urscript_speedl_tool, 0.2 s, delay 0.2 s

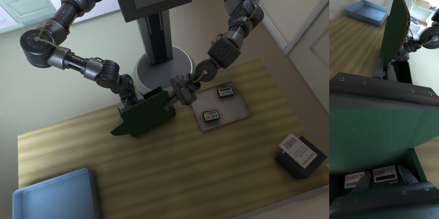R -174 843 272, 30 76 -57, -88 -1 -47, 77. L -62 713 306, -74 57 -35, -42 1 91, 7. Base. Camera 872, -8 92 37, 100 9 0

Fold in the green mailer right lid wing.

speedl(in_tool([0.000, -0.002, 0.002, 0.00, 0.00, 0.00]), a=5) # right
rq_move(77) # right
speedl(in_tool([0.000, 0.000, 0.000, 0.00, 0.00, 0.00]), a=5) # left
rq_move(255) # left
set_base([0.000, 0.000, 0.00])
